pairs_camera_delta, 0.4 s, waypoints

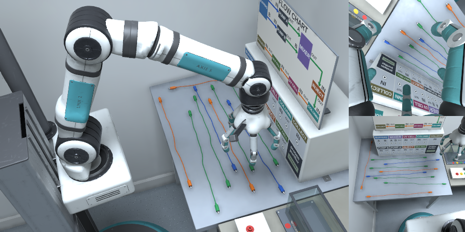R 221 74 1123, 8 66 75, 0 -75 66, 128, tips 0 -74 147, 68 -22 147, 42 57 147, -42 57 147, -68 -22 147. Camera 1170, -10 -69 -72

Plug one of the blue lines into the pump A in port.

position x=+0 y=-49 z=+77 rotation rx=+3.2 ry=+10.3 rz=+13.2 grip=-29 thumb thumb_x=+0 thumb_y=+11 thumb_z=+0 index index_x=-17 index_y=+6 index_z=+0 middle middle_x=-11 middle_y=-14 middle_z=+0 ring ring_x=+11 ring_y=-14 ring_z=+0 little little_x=+17 little_y=+6 little_z=+0
